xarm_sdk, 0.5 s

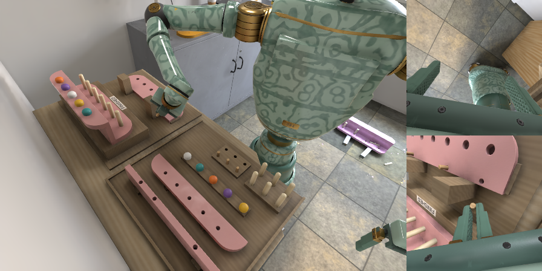R 284 -476 85, -22 -56 -80, -16 83 -54, 9. L 498 278 111, 0 0 -100, 0 -100 0, 110. Base. Camera 797 -83 638, -63 -25 -74, -42 91 5
right.set_servo_cartesian([284.3, -476.4, 84.8, -146.0, -16.0, -179.4])
right.set_gripper_position(66)
left.set_servo_cartesian([497.8, 278.0, 111.3, 180.0, 0.1, 0.0])
left.set_gripper_position(850)
base.move(0.0, 0.0, 0.0)

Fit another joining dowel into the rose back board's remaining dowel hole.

right.set_servo_cartesian([270.0, -477.6, 85.9, -153.3, -30.0, -161.1])
right.set_gripper_position(1)
left.set_servo_cartesian([497.9, 278.2, 111.1, 180.0, 0.1, 0.0])
